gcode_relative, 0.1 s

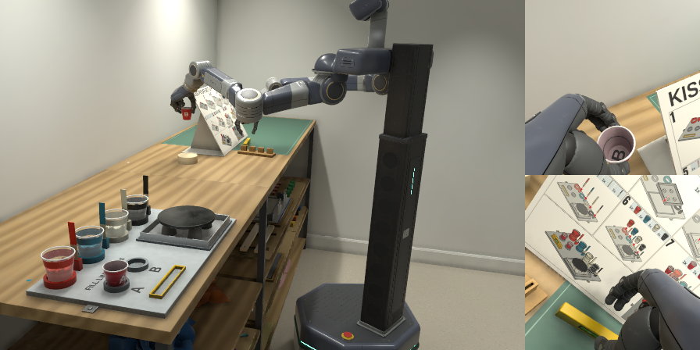R 615 67 76, 0 0 -100, 81 58 0, 42, tips 15 18 124, 24 76 126, 6 76 125, -10 40 67, -22 39 60. L 643 396 200, 20 -43 -88, -90 -43 0, 36, tips 15 -20 124, 24 -71 125, 7 -71 125, -10 -43 56, -22 -42 51. Base. Camera -921 1650 538, 64 -71 -29, -73 -68 4

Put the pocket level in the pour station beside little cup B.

T1 G91 G1 X0.0 Y-0.4 Z-4.4 A0.0 B0.0 C0.0 S41.2
T1 M100 (thumb) -0.1 1.7 0.2
T1 M100 (index) 0.0 -2.8 -0.5
T1 M100 (middle) 0.0 -2.6 0.3
T2 G91 G1 X0.0 Y0.0 Z0.0 A0.0 B0.0 C0.0 S21.5
